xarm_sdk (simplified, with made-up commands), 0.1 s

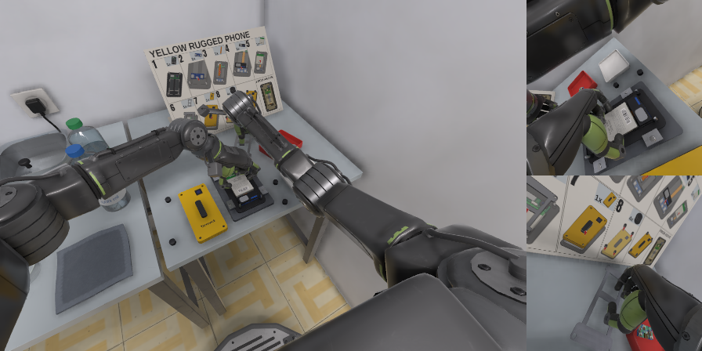R 693 -214 14, 0 -2 -100, 89 -46 1, 13, tips 17 28 107, 18 67 107, 6 44 74, -10 40 66, -21 39 59. L 502 -132 25, -3 5 -100, -10 99 5, 30, tips 16 -16 111, 16 -77 109, 7 -45 64, -10 -43 56, -22 -42 51. Base. Head -23 49. Camera 96 -32 536, 60 -26 -76, -39 -92 0
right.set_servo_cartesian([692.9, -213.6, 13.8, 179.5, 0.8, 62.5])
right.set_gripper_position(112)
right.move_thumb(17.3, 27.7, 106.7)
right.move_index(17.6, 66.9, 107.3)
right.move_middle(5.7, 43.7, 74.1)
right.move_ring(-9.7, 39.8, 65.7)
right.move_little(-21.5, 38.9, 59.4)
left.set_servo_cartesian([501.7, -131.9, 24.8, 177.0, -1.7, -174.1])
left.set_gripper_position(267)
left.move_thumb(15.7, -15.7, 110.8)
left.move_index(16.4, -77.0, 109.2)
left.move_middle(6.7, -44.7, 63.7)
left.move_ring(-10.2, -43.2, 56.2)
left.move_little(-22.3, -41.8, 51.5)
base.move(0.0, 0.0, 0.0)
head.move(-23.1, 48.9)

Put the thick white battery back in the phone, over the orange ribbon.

right.set_servo_cartesian([692.9, -213.8, 13.7, 179.4, 0.9, 62.6])
right.set_gripper_position(114)
right.move_thumb(17.2, 27.8, 105.9)
right.move_index(17.5, 67.0, 107.3)
right.move_middle(5.6, 43.8, 74.2)
right.move_ring(-9.7, 39.8, 65.2)
right.move_little(-21.3, 38.9, 59.4)
left.set_servo_cartesian([501.8, -131.9, 22.2, 177.0, -1.6, -174.1])
left.set_gripper_position(132)
left.move_thumb(16.6, -29.5, 107.7)
left.move_index(17.9, -64.9, 105.8)
left.move_middle(6.6, -44.7, 63.6)
left.move_ring(-10.2, -43.4, 55.9)
left.move_little(-21.6, -41.2, 52.3)
base.move(-0.1, 0.0, 0.0)
